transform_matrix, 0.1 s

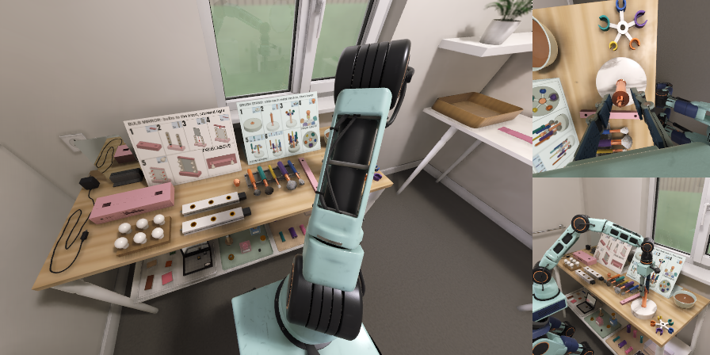R 452 -399 151, 1 -1 -100, -98 -18 -1, 43. Base. Head -18 47. Camera -4 110 623, 65 -21 -73, -31 -95 0
matrix: 0.176 -0.984 0.010 0.452 -0.984 -0.176 -0.005 -0.399 0.007 -0.009 -1.000 0.151; gripper: 0.043
base: 0.000 0.000 0.000
head: -0.318 0.814

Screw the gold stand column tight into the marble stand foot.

matrix: 0.175 -0.985 0.009 0.452 -0.985 -0.175 -0.004 -0.399 0.006 -0.008 -1.000 0.151; gripper: 0.017
head: -0.316 0.815
